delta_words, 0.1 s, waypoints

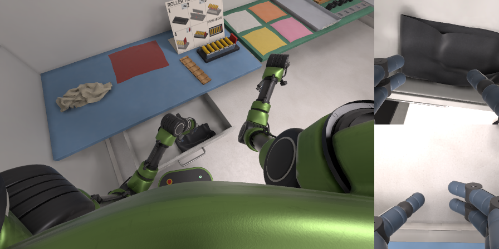R 459 681 548, 0 100 0, -82 0 -58, 28, tips 0 -23 146, 12 22 147, -12 22 147. L 3 734 267, 1 100 0, 83 -1 55, 73, tips 0 45 145, 12 -46 147, -12 -45 147. Base. Head -9 66. Camera 1544, 0 91 41, 100 0 0

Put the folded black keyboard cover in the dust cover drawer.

R right 0 tipaway 0 open 1t500500500i500500500m500500500 L right 15 down 8 away 9 tipaway 0 close 19t500486499i500511500m500511500 B499500500 E502499
